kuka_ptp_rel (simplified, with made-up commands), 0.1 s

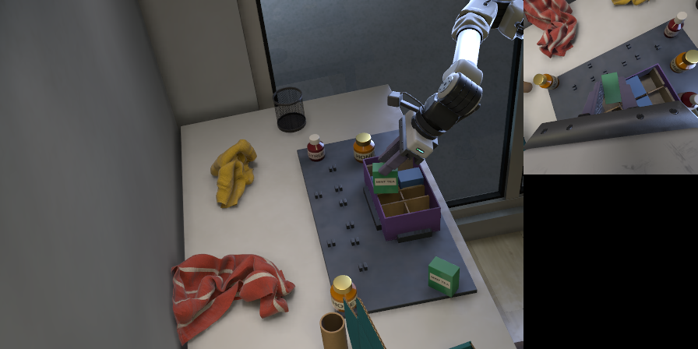R joints 77 105 -81 124 -113 83 82, 742 -168 174, 55 -35 -76, -53 -85 1, 28. Torso joints 562. Base. Camera 1277 730 1094, -21 -73 -65, -90 41 -16

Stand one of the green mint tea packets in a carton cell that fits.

PTP_REL {A1 2.08, A2 -0.97, A3 0.53, A4 0.74, A5 0.58, A6 -2.43, A7 -4.46}
GRIP(27.0)
